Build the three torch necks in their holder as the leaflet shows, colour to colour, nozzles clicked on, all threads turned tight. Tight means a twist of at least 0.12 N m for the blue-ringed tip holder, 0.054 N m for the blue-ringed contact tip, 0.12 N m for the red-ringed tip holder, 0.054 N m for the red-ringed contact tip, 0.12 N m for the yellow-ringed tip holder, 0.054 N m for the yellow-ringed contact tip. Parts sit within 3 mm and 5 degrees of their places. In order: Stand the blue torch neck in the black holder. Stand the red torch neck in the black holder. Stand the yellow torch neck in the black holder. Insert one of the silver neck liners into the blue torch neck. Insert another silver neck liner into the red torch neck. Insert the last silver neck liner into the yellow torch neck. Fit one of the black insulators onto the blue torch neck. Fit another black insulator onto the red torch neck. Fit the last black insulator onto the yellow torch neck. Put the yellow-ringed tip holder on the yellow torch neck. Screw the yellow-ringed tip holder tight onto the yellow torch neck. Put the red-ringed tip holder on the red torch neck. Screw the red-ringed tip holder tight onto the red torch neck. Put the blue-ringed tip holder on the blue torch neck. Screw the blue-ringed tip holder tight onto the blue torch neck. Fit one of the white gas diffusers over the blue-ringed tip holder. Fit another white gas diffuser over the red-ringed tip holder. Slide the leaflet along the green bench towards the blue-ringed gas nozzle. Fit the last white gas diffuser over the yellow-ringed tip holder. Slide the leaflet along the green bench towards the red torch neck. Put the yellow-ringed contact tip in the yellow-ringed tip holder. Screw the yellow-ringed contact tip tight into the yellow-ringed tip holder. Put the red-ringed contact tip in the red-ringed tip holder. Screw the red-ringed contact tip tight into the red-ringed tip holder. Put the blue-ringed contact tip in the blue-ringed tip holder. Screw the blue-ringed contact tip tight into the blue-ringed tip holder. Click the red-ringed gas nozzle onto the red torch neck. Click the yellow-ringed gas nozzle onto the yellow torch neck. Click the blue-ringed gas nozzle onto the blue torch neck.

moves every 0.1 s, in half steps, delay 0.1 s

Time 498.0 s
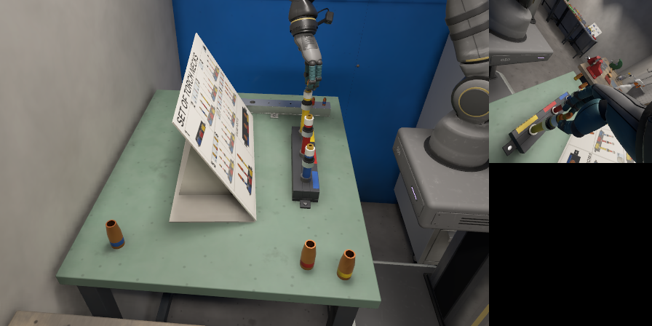C540 R537606460499600500543500410016t513525604i520553605m505553605e595542453

R497498501501422498500
R500498500501462498500
hold
hold
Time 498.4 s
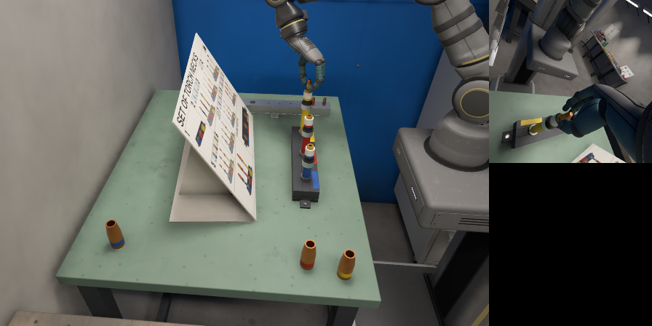C540 R537606460500600500564500423016t513525604i520553605m505553605e590545453

hold
Rt500501500i500498500m500498500
Rt500504500i500495500m500496500
Ri500495500m500496500
Rt500504500i500495500m500495500
Rt500503500i500495500m500495500
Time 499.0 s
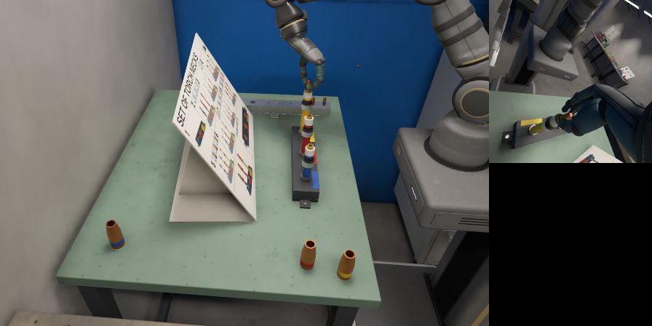C540 R537606460500600500564500423009t513528604i520549605m505550605e590545453

Rt500503500i500495500m500495500
Rt500499500i500494500m500497500
Rt500503499i499499499m500499499
R499500502500506500500t500506498i499499498
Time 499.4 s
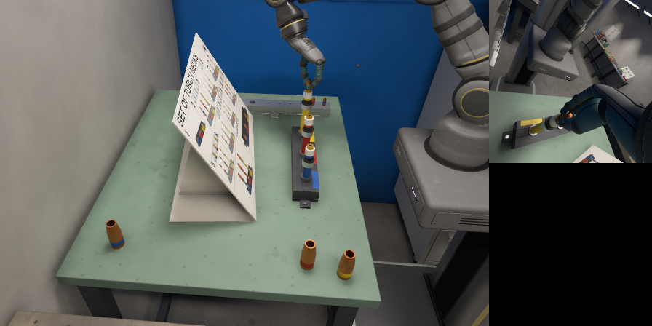C540 R537605460500600500564500423004t513528605i521544606m506546606e590545453

R499500502500542500500i499500499m500498499
R501500503500586500500t501505499
R502500501500622500500i500498500
R502500501499638502500
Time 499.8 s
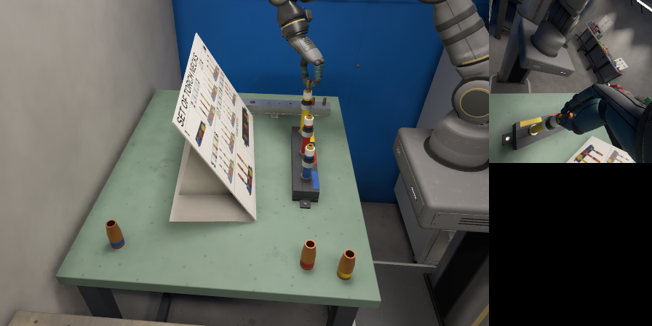C540 R537606460500600500541500409003t512530604i520545605m506547605e595542453

R502500501499644502500t501505499i499497499m499496498
R502500501499646502500
R502500501500646500500
R502500501500646500500
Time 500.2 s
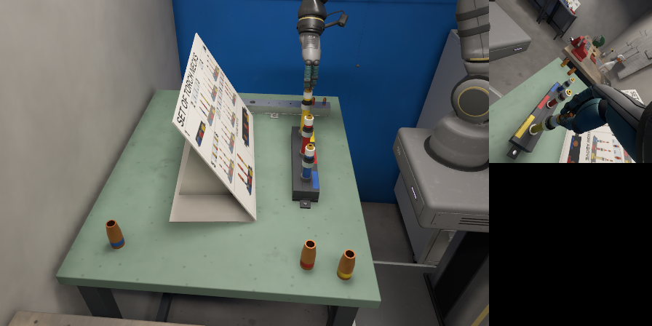C540 R537606460500600500462500407003t512530604i520544605m505546605e608534444

R501500498500646500500
R501500498499646502500
R501500498499642502500
R501498498501640503500
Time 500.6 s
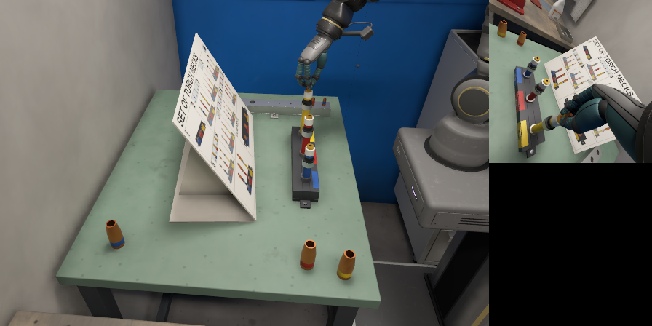C540 R537606460501600500403501475002t512530604i520544605m505546605e622530429

R500498500501634503500e536508404
R496498498501628503500
R496498498501626503500
R495498497502632501500e442550352
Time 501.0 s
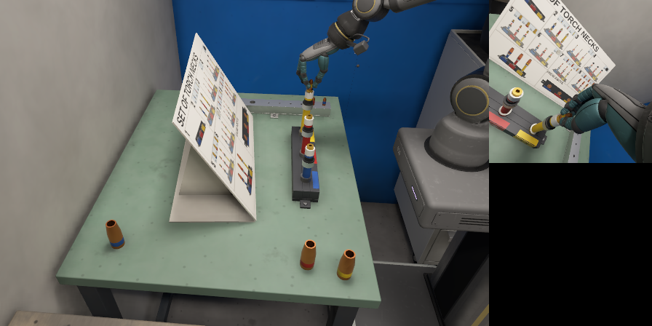C540 R538606459500600499408501540003t512530604i520545605m505546605e626532413

R496498500503638499500
R497504501503644499500
R496506503501646498500
R498506504501646498500e366610429
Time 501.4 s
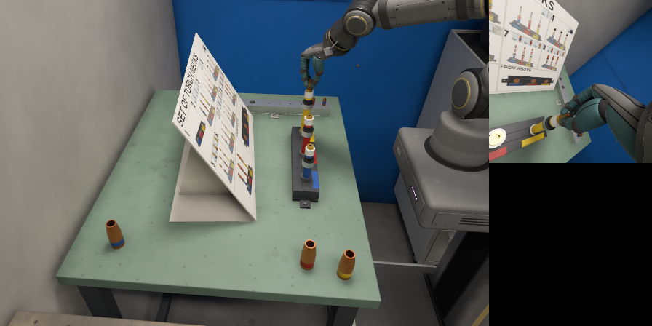C540 R537605459500600500473500596003t512530604i520545605m505546605e610545390

R498504504500644500500
R498502504500644500500
R499502502500624500500
R499500502500580500500
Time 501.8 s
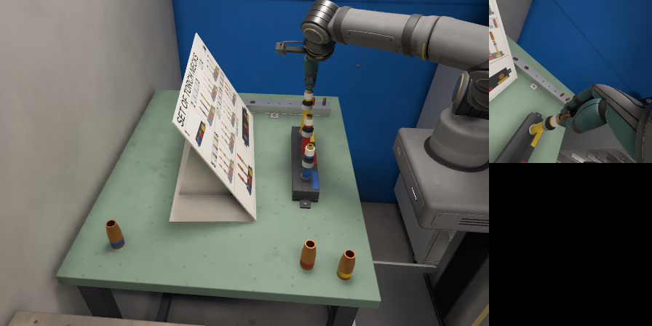C540 R537606459500600500543500590002t512530604i520544605m505546605e588560388

R499500502500538500500
Ri500499500
hold
hold
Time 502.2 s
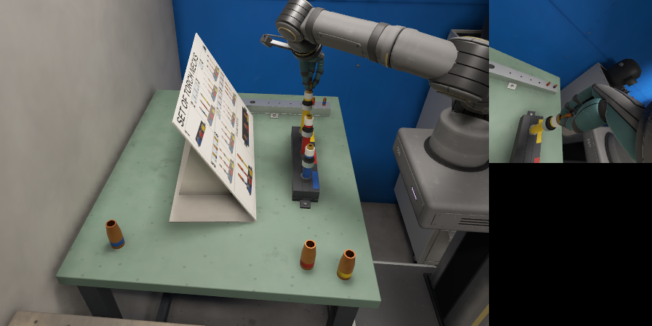C540 R537606459500600501565499576002t511530604i520544605m505546605e584563390

R500498500497452501500m500497499
R500498500497406501500t501502500i500499500m500499500
R503498499497366501500t500499500i500500499m500501500
R503498499500354500500i500501500m500502500
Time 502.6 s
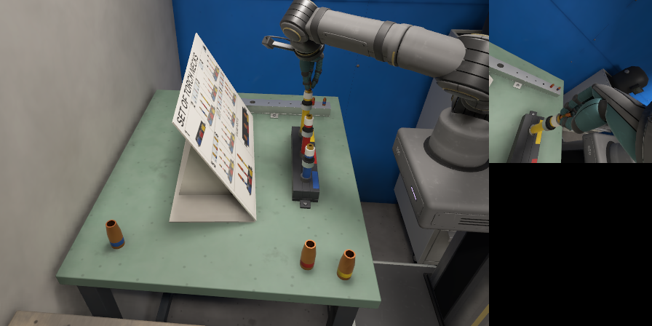C540 R537606459500600499532501595003t512530605i520545606m505546605e594557386

R502498501502350501500t499498500i499502500m500503500
R501496503502350501500t499498500i500502500m500503500
R501498503502350501500t500495500i500506500m500505500
R503502504500354500500t500497500i500507500e608406652
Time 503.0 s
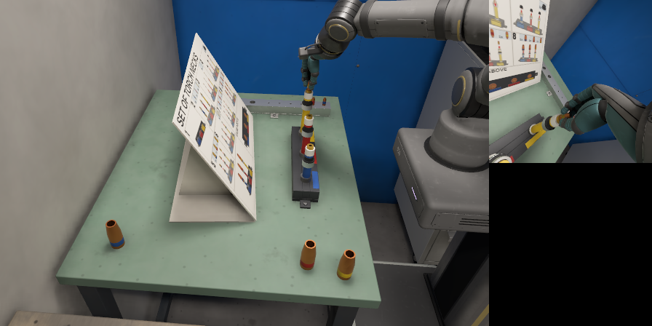C540 R537605459500600500459500591008t512528605i520547606m505549605e616540396

R503508504500362500500t501498500
R502510505501370498500
R502510505501372498500
R499506506501368498500
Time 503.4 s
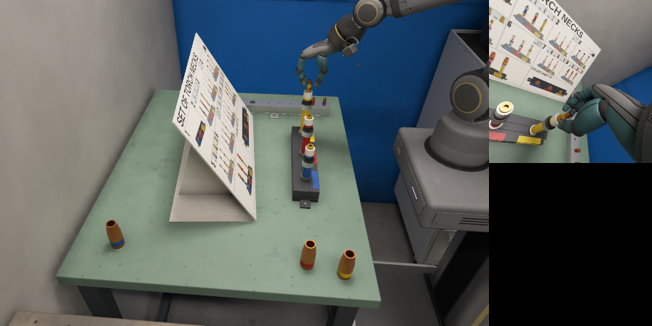C540 R538605459500600500406500535015t512525605i520554606m505553605e627530420

R497502505500362500500
R495498504499358502500
R496498503499354502500
R498496504499354502500
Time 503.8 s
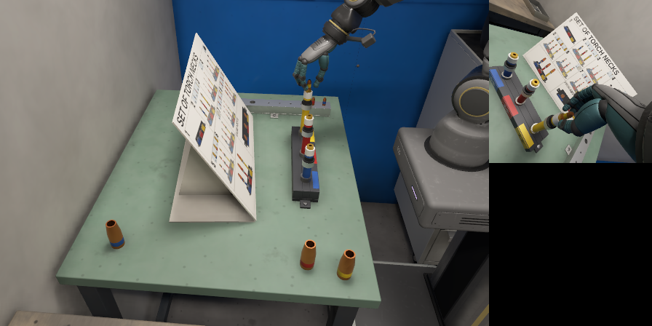C540 R537606460501600500409501459016t512525605i520554606m505553605e618530434

R500498504499378502500
R500498504497422501500
hold
hold
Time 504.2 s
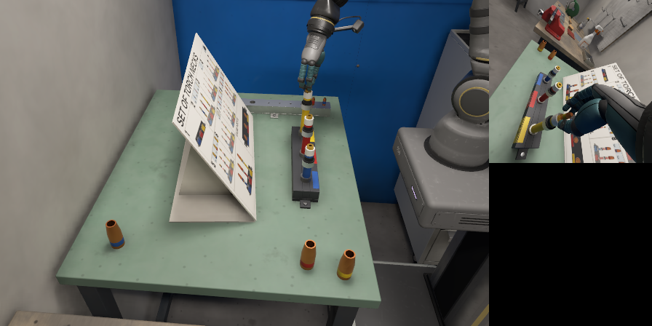C540 R537606460500600500452500412016t512525605i520554606m505553605e608533443

hold
hold
Rt500506500i500494500m500495500
hold
Ri500494500m500495500
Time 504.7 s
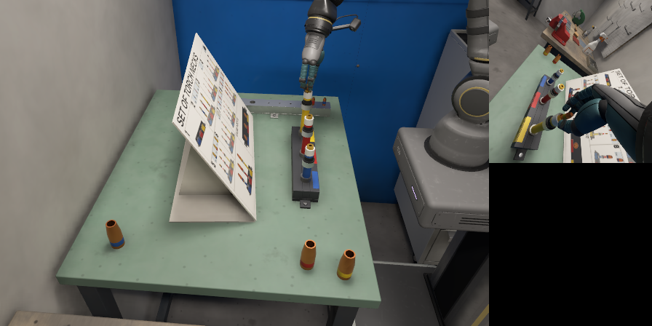C540 R537606460500600500453500412008t513529605i520550606m505550605e608533443

Rt500505500i500493500m500495500
Ri500494500m501500500
Rt500503499i500498499m500499499
Rt501505498i499499498m500498498
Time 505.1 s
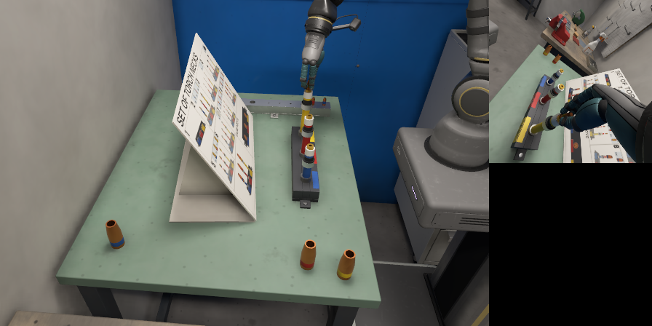C540 R537606460500600500452500412003t513531605i521545606m505549606e608533443

Rt501505498m500495498
R500500500500522500500t501507499i499497499m500494499
R500498500500562500500t500506499
R500498500502600501500
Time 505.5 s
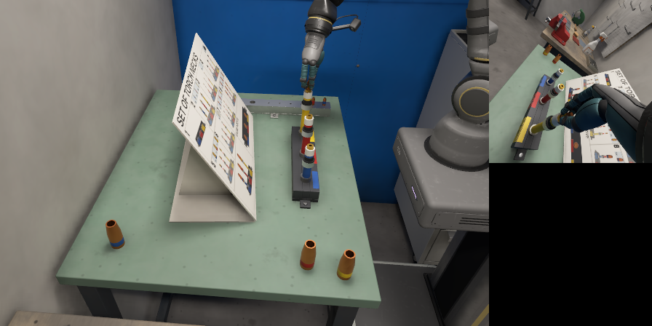C540 R537606460500600500443500418002t513531605i520544606m506548606e610533442

R501500498500624500500
R501500498500630500500t502507498i500499499
R501500498500632500500t503508497m499494497
R500500500501610503500
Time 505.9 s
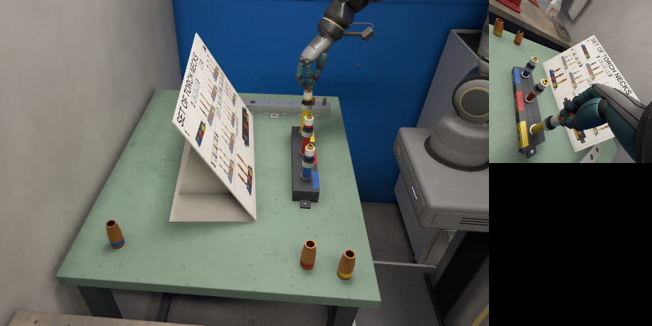C540 R537606460501600500406501466001t511532605i520542605m506548607e623530430

R497500501501570503500t504508498
Rt504507498
Rt504505499m500493497
R499498502
